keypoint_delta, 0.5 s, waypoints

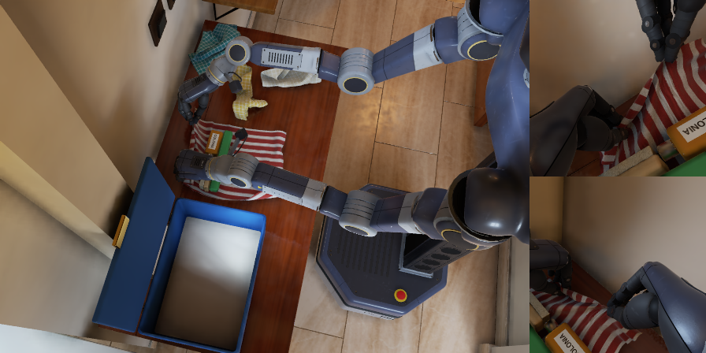R -178 1141 627, -14 91 -38, -96 -22 -17, 0, tips 16 40 125, 21 49 125, 7 46 125, -12 47 121, -28 49 109. L -192 1201 511, -30 94 16, 91 33 -25, 0, tips 16 -42 125, 22 -51 126, 4 -47 125, -12 -47 122, -28 -49 109. Base. Camera 1233, 2 93 37, 100 -2 0

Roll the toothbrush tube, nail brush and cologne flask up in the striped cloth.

R509499497498500502498500502t503532484i498482491m498492495r500500500l500500500 L500491497507501503507501504t503468484i497520491m501509495r500500500l500499500 B500500500
